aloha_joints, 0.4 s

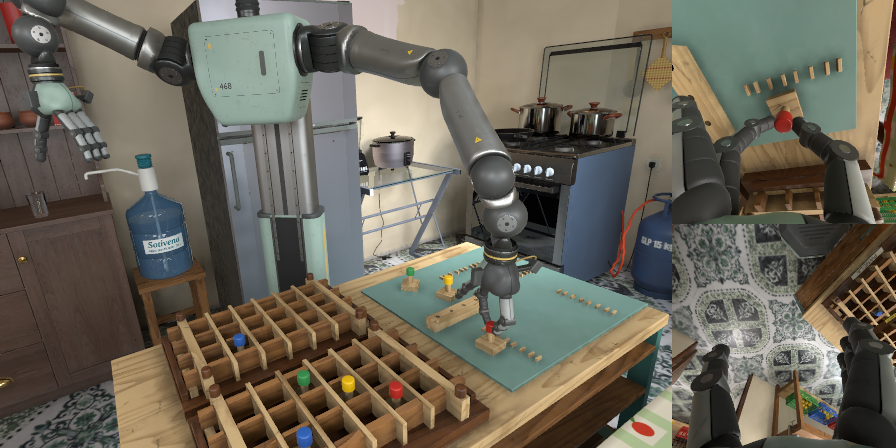R joints 133 45 -128 115 -74 24 63, 485 -268 442, 0 0 -100, 0 100 0, 126, tips 0 -75 145, 23 74 147, 0 74 147, -23 74 147. L joints 69 59 -119 50 -49 20 -64, 440 624 67, -7 -3 -100, 91 42 -7, 16, tips 0 17 145, 23 -98 133, 0 -17 146, -23 -100 131. Torso joints 926. Base. Camera 1210 512 542, -92 -24 -32, -23 97 -6
[1.206, 1.024, -2.080, 0.874, -0.848, 0.355, -1.124, 0.13, 0.000, 0.017, 0.145, 0.023, -0.098, 0.133, 0.000, -0.017, 0.146, -0.023, -0.100, 0.131, 2.324, 0.792, -2.230, 1.999, -1.286, 0.422, 1.096, 1.00, 0.000, -0.075, 0.145, 0.023, 0.074, 0.147, 0.000, 0.074, 0.147, -0.023, 0.074, 0.147, 0.926, 0.000, 0.000, 0.000]

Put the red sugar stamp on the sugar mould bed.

[1.267, 1.075, -2.073, 0.959, -0.897, 0.311, -1.127, 0.00, 0.000, -0.001, 0.137, 0.023, -0.091, 0.138, 0.000, 0.011, 0.133, -0.023, -0.090, 0.139, 2.324, 0.793, -2.230, 2.000, -1.286, 0.421, 1.096, 1.00, 0.000, -0.075, 0.145, 0.023, 0.074, 0.147, 0.000, 0.074, 0.147, -0.023, 0.074, 0.147, 0.926, 0.000, 0.000, 0.000]
